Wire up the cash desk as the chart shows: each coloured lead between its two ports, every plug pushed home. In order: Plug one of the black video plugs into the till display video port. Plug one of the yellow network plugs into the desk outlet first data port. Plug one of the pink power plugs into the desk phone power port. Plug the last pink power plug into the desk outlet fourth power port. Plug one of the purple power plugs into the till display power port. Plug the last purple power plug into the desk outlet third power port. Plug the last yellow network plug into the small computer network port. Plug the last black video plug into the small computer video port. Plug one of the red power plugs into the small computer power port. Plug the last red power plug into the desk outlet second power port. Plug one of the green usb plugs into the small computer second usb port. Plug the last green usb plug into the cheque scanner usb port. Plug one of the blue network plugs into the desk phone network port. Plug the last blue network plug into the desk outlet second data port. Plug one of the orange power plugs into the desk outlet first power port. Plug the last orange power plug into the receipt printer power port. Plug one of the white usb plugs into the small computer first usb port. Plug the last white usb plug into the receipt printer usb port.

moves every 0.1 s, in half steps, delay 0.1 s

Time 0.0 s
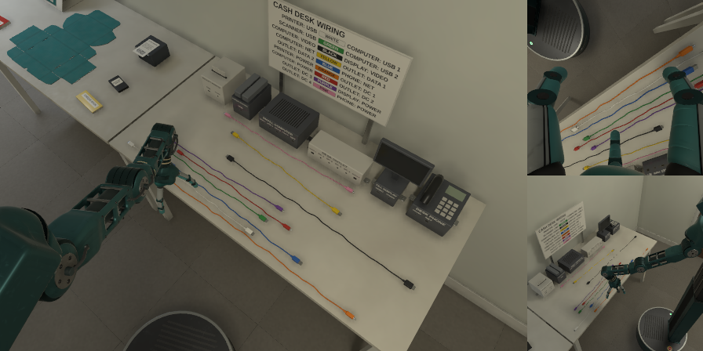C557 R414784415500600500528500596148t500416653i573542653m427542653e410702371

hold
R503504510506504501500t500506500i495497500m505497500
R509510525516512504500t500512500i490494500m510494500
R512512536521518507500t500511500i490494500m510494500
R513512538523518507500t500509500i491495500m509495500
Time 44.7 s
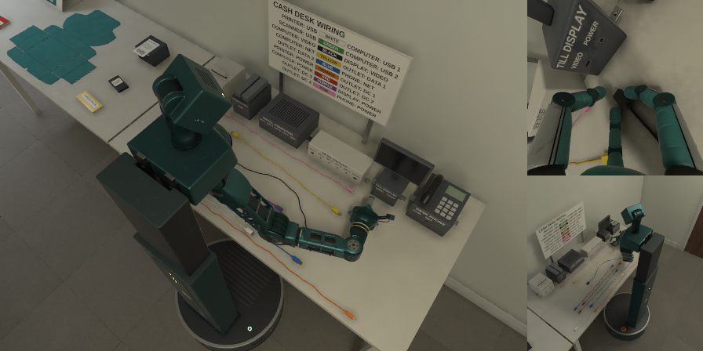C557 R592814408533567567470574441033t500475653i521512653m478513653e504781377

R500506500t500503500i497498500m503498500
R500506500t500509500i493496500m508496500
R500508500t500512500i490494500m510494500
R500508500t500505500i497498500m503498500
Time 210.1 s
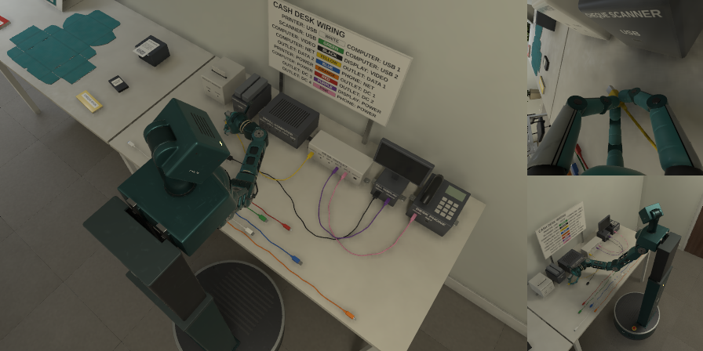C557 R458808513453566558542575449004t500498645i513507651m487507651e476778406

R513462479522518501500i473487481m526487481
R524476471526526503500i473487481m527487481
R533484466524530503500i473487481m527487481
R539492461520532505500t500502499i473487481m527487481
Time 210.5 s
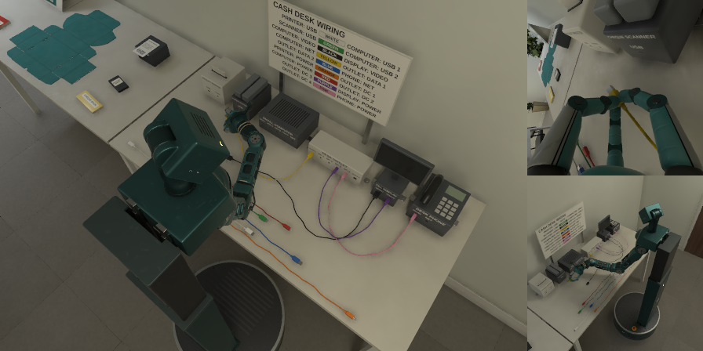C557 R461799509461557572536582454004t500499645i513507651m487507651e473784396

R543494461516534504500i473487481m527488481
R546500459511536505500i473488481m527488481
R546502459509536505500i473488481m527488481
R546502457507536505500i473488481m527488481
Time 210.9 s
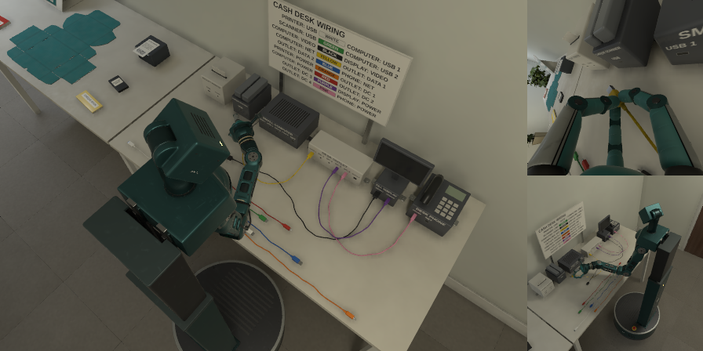C557 R470797501479547585522588457004t500499645i513507651m487507651e469790381

R548500458505536505500i473488480m527488480
R550500458503538506500i472488480m527488480
R550500458501538506500i472488480m528488480
R550500456499538506500i472488480m528488480
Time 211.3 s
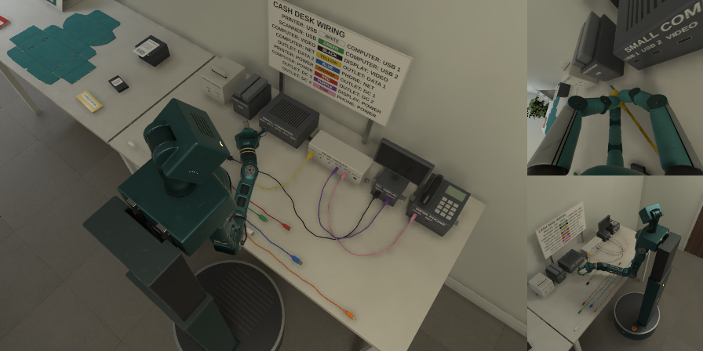C557 R481798492500543590507590457004t500499645i513507651m487507650e466793369

R552498456497536506500t500501499i472488480m528488480
R554498456495536505500i472489480m528489480
R554496456493536507500i472489480m528489480
R554498456491536507500t500501500i472489480m528489480
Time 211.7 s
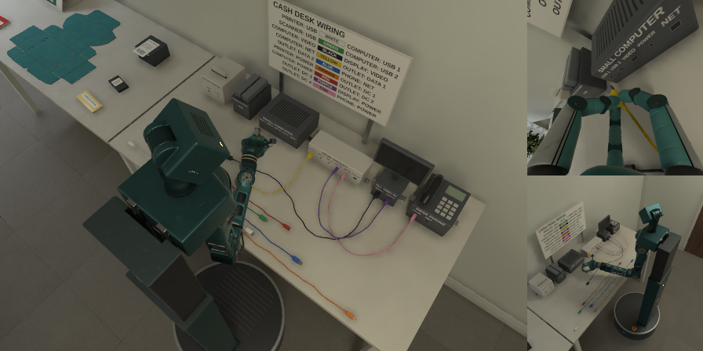C557 R491798484519545587493589455004t500498645i513507651m488507650e464793361

R554500456487536508500i472489480m528489480
R557504461485534510500i472489480m528489480
R558508471485532510500i472489480m528489480
R556516491482530512500i472489480m528489480
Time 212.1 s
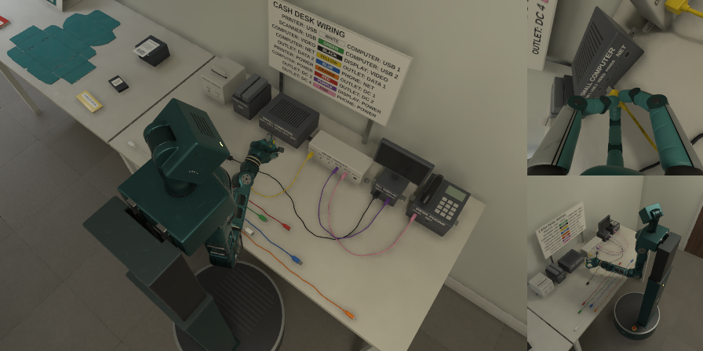C557 R505798474539555574473584452004t500498645i513507651m488507650e463793359

R551526509478526511500i471489480m528489480
R541532523485516508500i471489479m529489479
R531532528494508503500i471489479m529489479
R518522520t500500501i471489479m529489479
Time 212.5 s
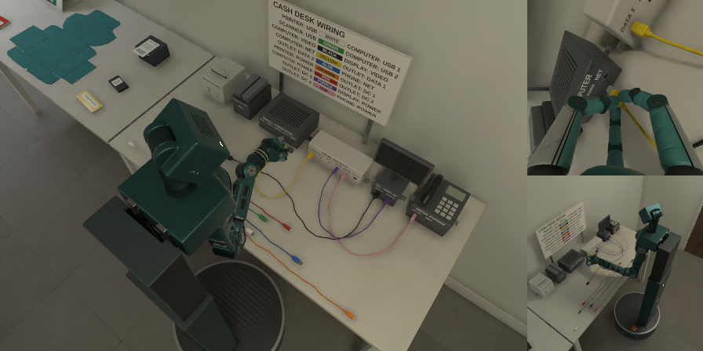C557 R516804474546566559459575448004t500498645i513507651m488507650e466793368

R509508509i472489480m528489480
R504502502500500500500i472489480m528489480
Ri471489479m529489479
Ri471489479m529489479
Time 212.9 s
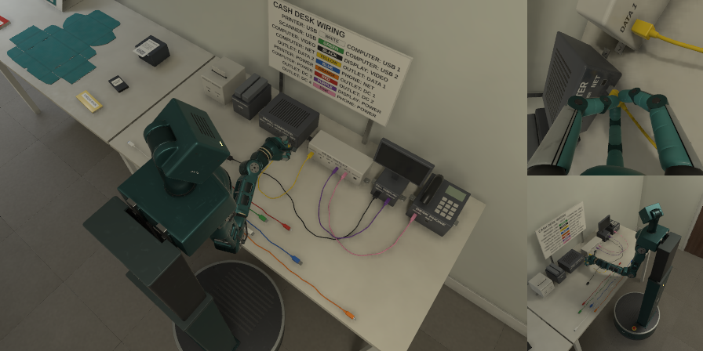C557 R518807477547567558458574448004t500498646i513507651m488507650e467792372

Ri471489479m529489480
Ri471489480m529489480
Ri471489479m529489480
Ri471489479m529489479
Ri471489479m529489479
Ri471489479m529489479
R505498505506498497500t500499500i471489479m529489479
R509498507511496493500i471489479m529489479
R507502507509498495500i471490480m529490480
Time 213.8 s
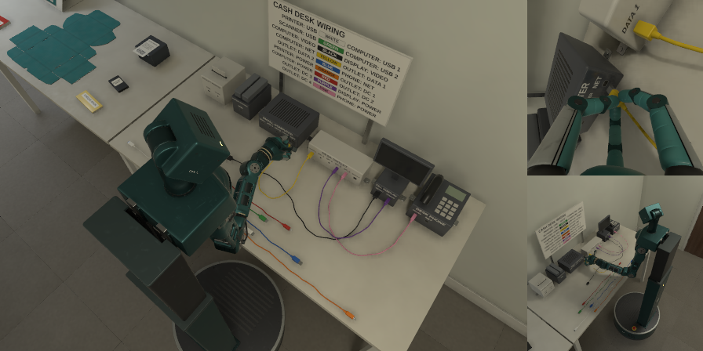C557 R519806477547565559459576449004t500498646i513507650m488507650e467792371

R505500507i471490480m528490480
R505500509500500498500i471490480m528490480
R505500507i471490480m528490480
R503500504t500499501i471490480m528490480
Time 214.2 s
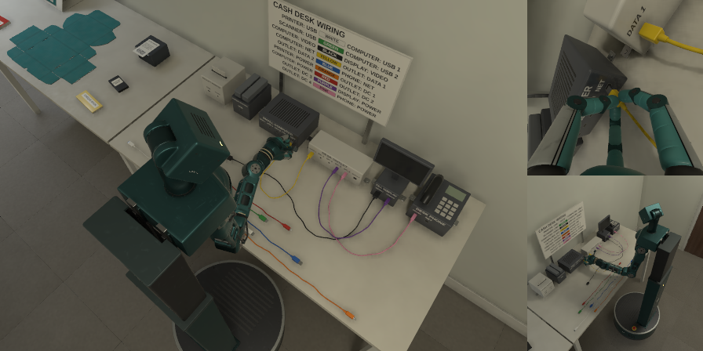C557 R520807479548562562461579452004t500497645i513507650m488507650e467792372

R503500504i471490480m528490480
R503500504i471490480m528490480
R503500504i471490480m528490480
R503498504i471490480m528490481
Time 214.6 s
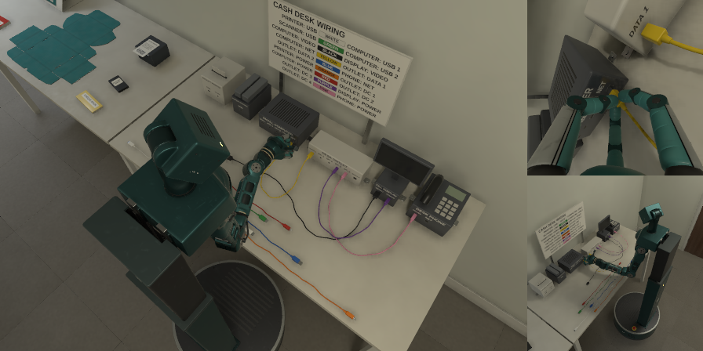C557 R521807480548562562461578452005t500497646i513507650m488507650e467792373

Ri471490480m528490481
Ri471490480m528490481
Ri471490480m528490481
Rt500504498i466487473m533487474
Rt500509495i462483466m538484467
R499500504t500509494i461483464m539483465
R503500506i461483464m539483465
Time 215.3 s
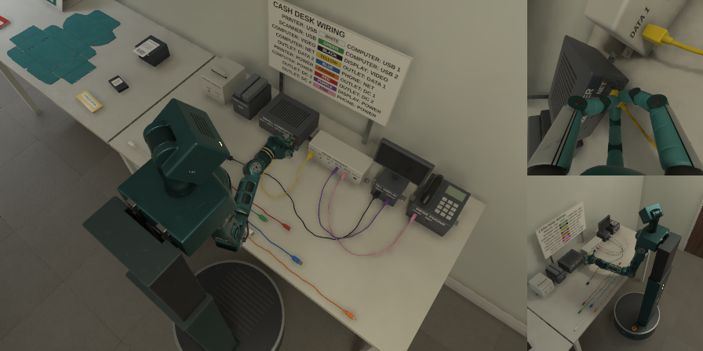C557 R521807480548562562461578451004t500498646i512507650m488507650e468792373

R505502509i461483464m539483465
R507502511t500508495i461483465m539483464
R508502513i462484465m539483464
R508502513i461483465m539483464
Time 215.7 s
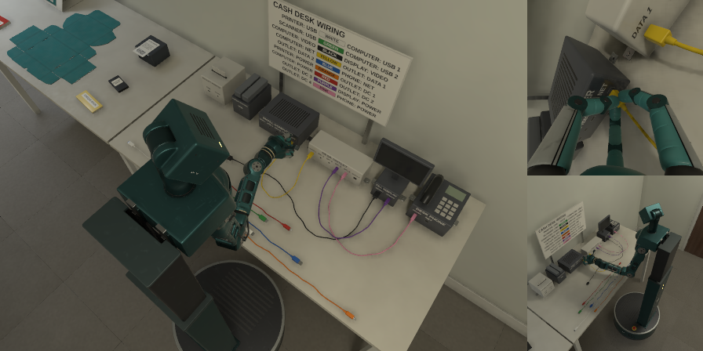C557 R522807481548562562461579452003t500498645i512507650m488507650e468792374

R510502513i461483465m539483465
R510502515t500507496i462484466m539483465
R510504515i462484466m539483465
Ri462484466m539484465
